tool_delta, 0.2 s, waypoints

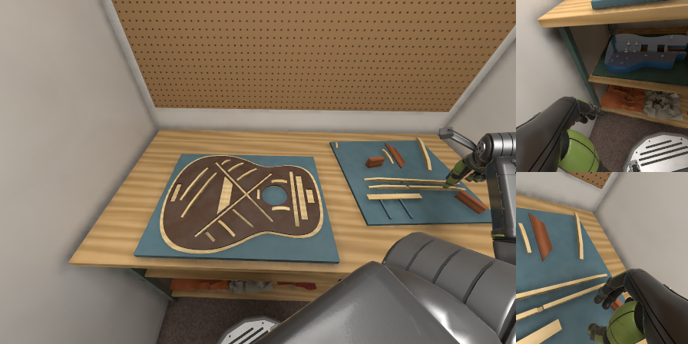R 605 455 403, 0 100 1, 81 -1 58, 28, tips 15 25 125, 24 68 125, 6 68 125, -10 40 66, -21 39 59. L -255 661 -76, 37 92 11, 59 -14 -80, 96, tips 15 12 123, 21 -106 124, 4 -106 125, -13 -107 122, -28 -104 102. Base. Head -29 46. Camera 1434, 0 72 70, 100 0 0

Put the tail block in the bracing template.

R462540499499499510501t500500500m500500500r500500500l500500500 L500500500500500500500t500500500 B500500500 E501500
